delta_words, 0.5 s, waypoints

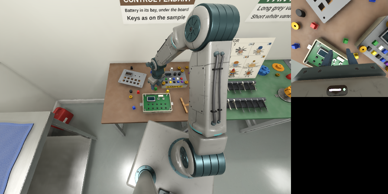R 69 694 460, -1 100 0, 72 1 69, 42. Base. Camera 785, 0 88 47, 100 0 0

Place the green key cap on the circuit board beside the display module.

R right 11 down 42 away 28 cw 18 B500500500
